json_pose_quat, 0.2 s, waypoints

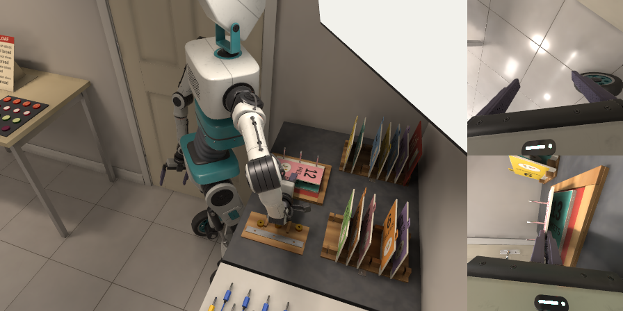R 233 -289 876, 63 74 -24, -15 -18 -97, 4. L -181 328 393, -34 0 -94, 94 3 -34, 128. Base. Camera -300 -1128 1860, 24 71 -67, 94 -34 -2
{"right": {"position": [0.233, -0.289, 0.876], "rotation": [0.581, -0.739, 0.269, -0.212], "gripper": 0.004}, "left": {"position": [-0.181, 0.328, 0.393], "rotation": [0.125, -0.688, -0.705, 0.120], "gripper": 0.128}, "base": [0.000, 0.000, 0.000]}

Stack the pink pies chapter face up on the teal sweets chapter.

{"right": {"position": [0.232, -0.289, 0.876], "rotation": [0.581, -0.738, 0.269, -0.211], "gripper": 0.041}, "left": {"position": [-0.181, 0.327, 0.393]}}
